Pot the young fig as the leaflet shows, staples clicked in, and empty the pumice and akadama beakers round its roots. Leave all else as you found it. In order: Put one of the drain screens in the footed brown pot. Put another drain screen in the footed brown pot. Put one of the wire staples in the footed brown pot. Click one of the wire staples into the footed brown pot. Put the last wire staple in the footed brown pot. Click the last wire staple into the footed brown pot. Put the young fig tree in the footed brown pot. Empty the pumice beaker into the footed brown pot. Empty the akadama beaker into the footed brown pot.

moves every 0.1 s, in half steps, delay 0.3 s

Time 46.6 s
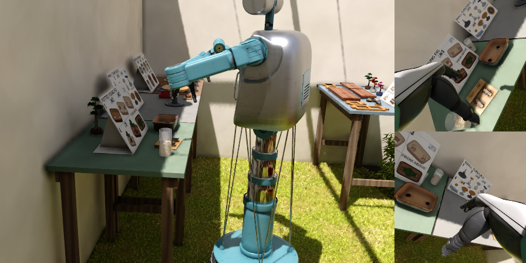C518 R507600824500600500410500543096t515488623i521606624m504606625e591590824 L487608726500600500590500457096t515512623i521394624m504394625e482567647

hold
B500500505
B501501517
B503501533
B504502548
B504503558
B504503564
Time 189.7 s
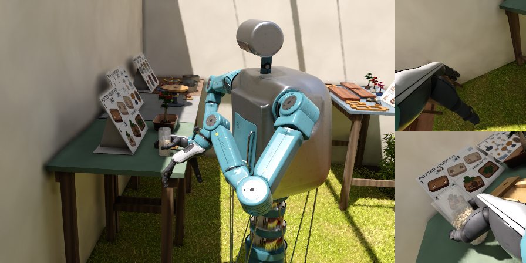C518 R461657689421518441440500580041t515519624i521575625m504575626e527592731 L491639553500600500596500528096t515512623i521394624m504394625e542625502

hold
Rt500494500i500505500
hold
hold
R507500505
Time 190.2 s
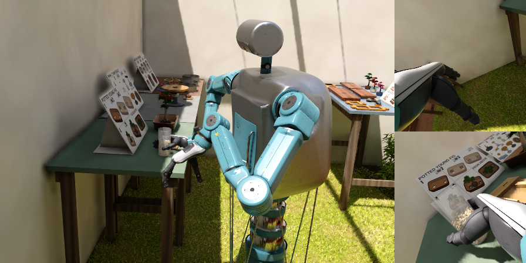C518 R461657689421518441440500580063t515508625i521586626m504586626e527592731 L491639553500600500596500528096t515512623i521394624m504394625e542625502

R514498511
R518498514
R518498514
R516498514498502501500
R515498513
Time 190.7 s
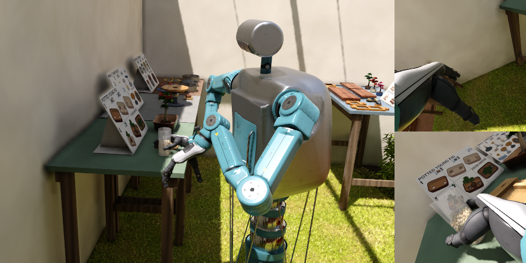C518 R463657690421518441440500580066t515506625i521587626m504588626e527592732 L491639553500600500596500528096t515512623i521394624m504394625e542625502

R511498508
hold
hold
Rt500502500i500498500m500497500
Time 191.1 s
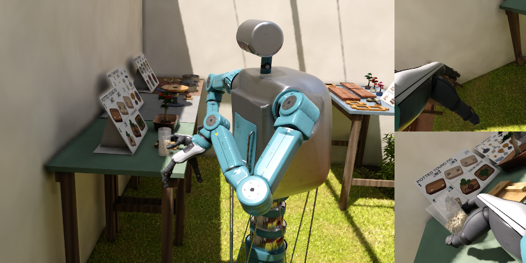C518 R466657693421517442441500581066t515506625i521587626m504588626e527590732 L491639553500600500596500528096t515512623i521394624m504394625e542625502

Rt500507500i500493500m500492500
Rt500511500i500489500m500488500
Rt500510500i500490500m500495500
Rt500498500i500495500m500500499
Rt500502499i500499499m500499499
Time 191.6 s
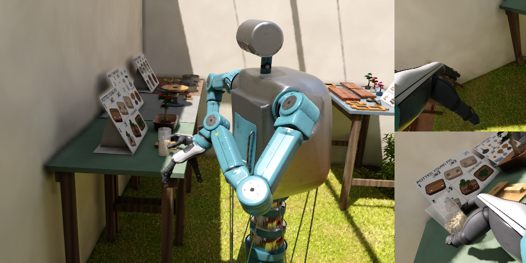C518 R467657694421517442441500581062t515508625i521585626m504585626e526589732 L491639553500600500596500528096t515512623i521394624m504394625e542625502

Rt500507499i500497499m500497499
Rt501512499i500495500m500496500
Ri500495500
Rt501511499i500493499m500495499
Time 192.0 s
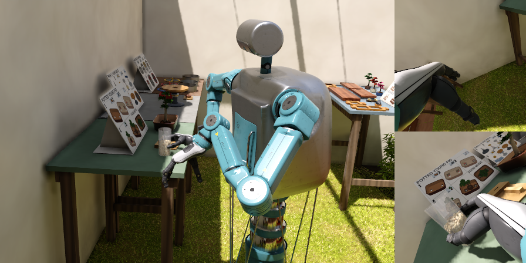C518 R467657694421517442441500581054t515511624i521579625m504580625e526589732 L491639553500600500596500528096t515512623i521394624m504394625e542625502

Ri500492499m500494499
hold
hold
hold
